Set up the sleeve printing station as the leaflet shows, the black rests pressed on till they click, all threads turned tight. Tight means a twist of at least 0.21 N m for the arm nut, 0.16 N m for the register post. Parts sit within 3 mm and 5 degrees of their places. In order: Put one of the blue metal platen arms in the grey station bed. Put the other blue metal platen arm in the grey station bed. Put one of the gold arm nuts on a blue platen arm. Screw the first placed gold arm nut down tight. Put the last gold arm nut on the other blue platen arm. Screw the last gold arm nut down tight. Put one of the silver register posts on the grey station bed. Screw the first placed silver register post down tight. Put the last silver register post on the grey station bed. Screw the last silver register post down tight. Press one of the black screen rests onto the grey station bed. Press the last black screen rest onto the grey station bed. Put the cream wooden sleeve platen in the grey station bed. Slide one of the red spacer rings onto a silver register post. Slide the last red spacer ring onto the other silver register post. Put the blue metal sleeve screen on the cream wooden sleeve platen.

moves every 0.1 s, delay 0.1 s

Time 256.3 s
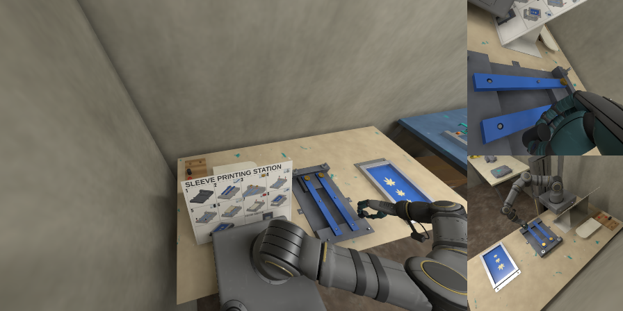C550 R634662302500600500432499573015t513525604i518554605m503551605e589597247

R513513483
R506511491
hold
hold
hold
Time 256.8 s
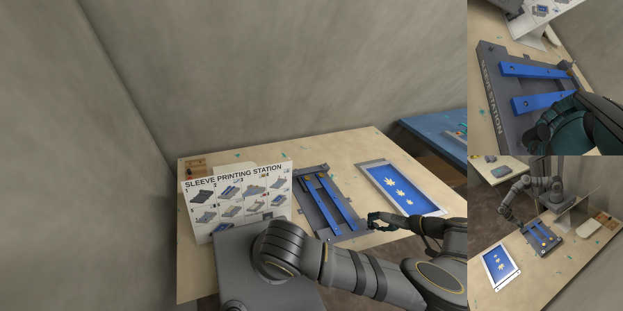C550 R639667295500600500433500574015t513525604i518554605m503551605e590600247

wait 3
R499499502
hold
hold
R499500501
hold
hold
R500503500
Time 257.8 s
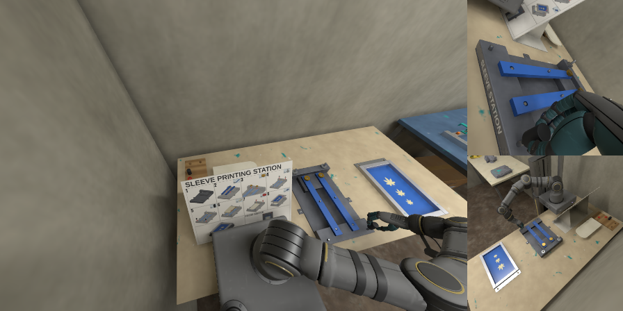C550 R639667295500600500433500574015t513525604i518554605m503551605e590600247

R500506499
R500511499
R500513499
R499511500
R499507501
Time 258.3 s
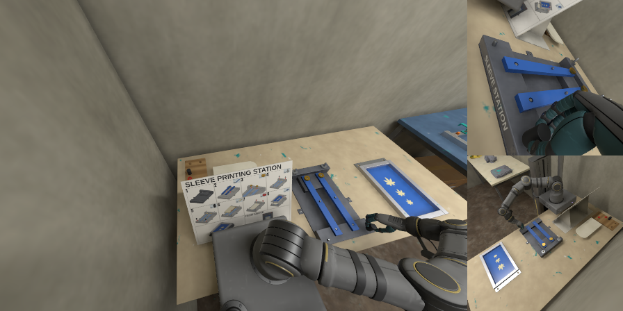C550 R639671295500600500433500574015t513525604i518554605m503551605e590602247

R499503501
hold
hold
Rt502514496i499489497m501496499
Rt504527489i499481493m501492497
Rt506539478i498473487m501487494
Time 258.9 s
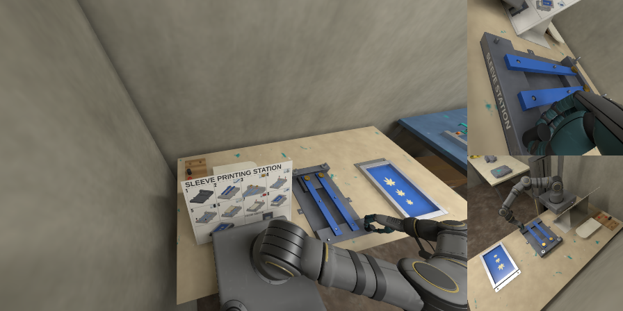C550 R639672295500600500433500574014t513525604i518554605m504551605e591603247

R499501501t506539477i498473486
R499503501t507540476i497471485m500486493
R499506501
R499508501
R499511501
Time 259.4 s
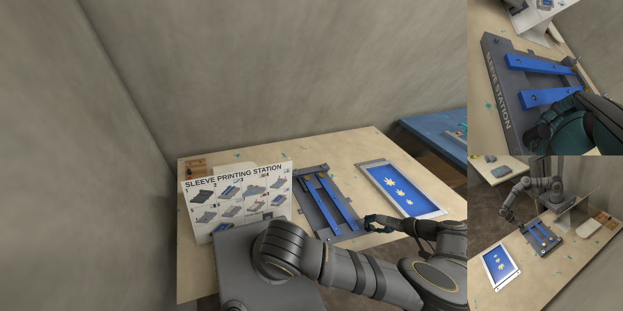C550 R639672295500600500433500574012t512527604i518553605m503549604e591603247

R499511501
R499511501t507540476i498473486
R499511501
hold
R499507501
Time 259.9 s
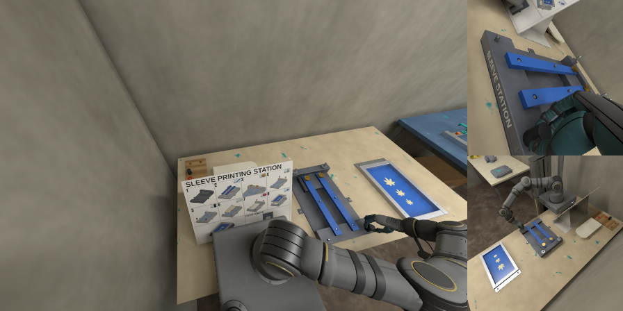C550 R640673295500600500433500574011t512527604i519553605m503548604e591603248

R499502501
R499499501
R499498501
R498498501
hold
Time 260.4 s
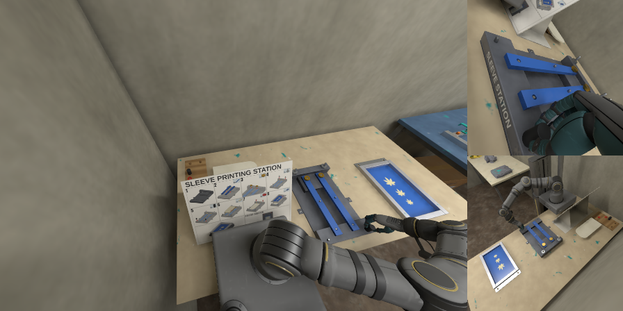C550 R639672295500600500433500574011t512527604i519553605m503548604e590603247

hold
hold
R499499501
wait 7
Rt504530486i498480492m501492496
Rt501510497i499494498m500497499
Rt500499500i500501500m500501500
Rt500499500m500501500
Rt500499500i500502500m500502500
Rt500499500i500502500m500503500
Rt500494500i500506500m500508500
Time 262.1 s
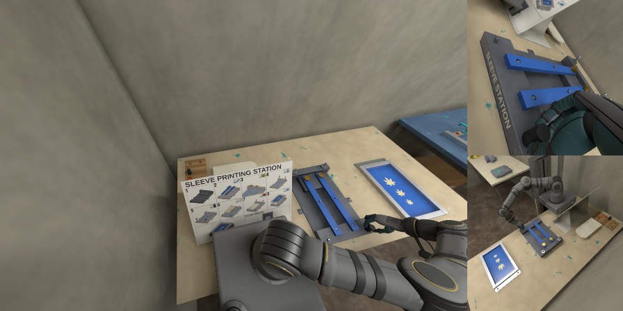C550 R639672295500600500433500574017t512523605i519555605m502550605e591603247

Rt501489499i499511500m501514500
Rt501491500i499508500m501511500
Rt501495500i499503500
Rt501500500
Rt500501500
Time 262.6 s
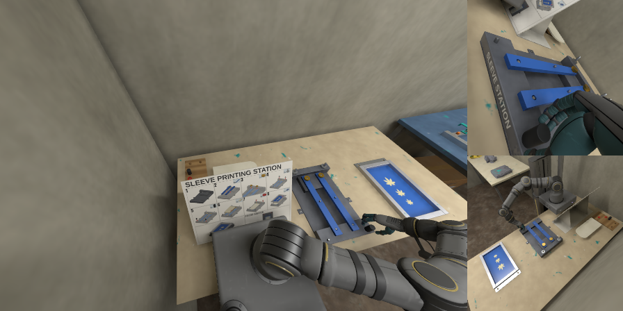C550 R639672295500600500433500574036t513514604i518564605m503563605e591603247

Rt500501500
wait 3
R499497501
R496485505
R490473512
R477467527500499500500
R464469541500498500500
R455471552500497500500
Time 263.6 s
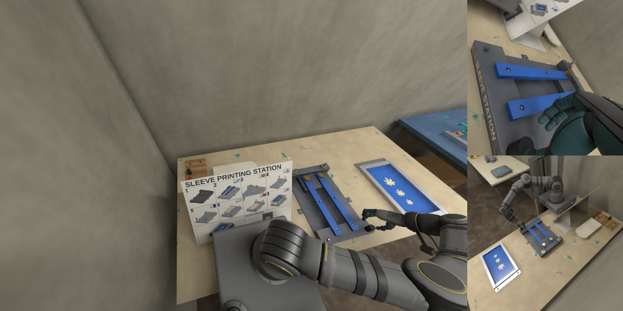C550 R636665299500600500433500574036t513515604i518563605m503563605e589597247

R451472556500497500500e492474506
R450471557500497500500
R450472557500497501500
R449473557501496501500
R448474556501496501500
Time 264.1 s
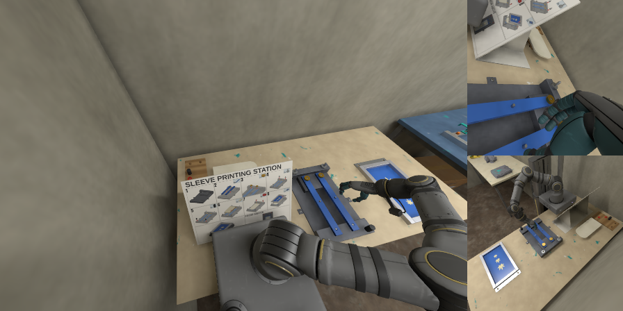C550 R615652323501600499429501571036t513515604i518563605m503563605e586584250

R445476554501497500500
R443478551500497500500
R439481549500497500500
R437483547500496500500
R435485545501496501500e494490529
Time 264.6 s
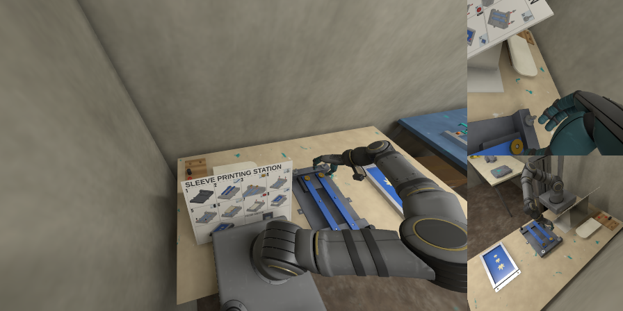C550 R590641347501600499426501567036t513515604i518563605m503563605e583575262

R434486543501496501500e493491531
R433488541501496500500e491491533
R430491538500496500500
R427496533500496500500
R425501527500496501500
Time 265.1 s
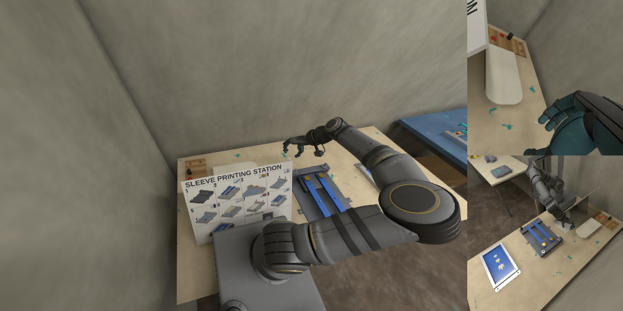C550 R557635368501600499421501562036t513515604i518563605m503563605e577569280

R424505520501496500500
R424509515501496500500
R423512512501497500500
R423513510500497501500
R422515507500496501500
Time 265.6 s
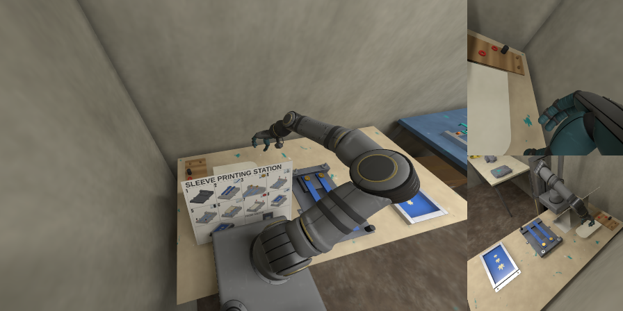C550 R526638375501600500418501557036t513515604i518563605m503563605e570567292

R423517505501496500500
R423520501501496500500
R424522498501497500500
R425524494500497501500
R426525491500497500500
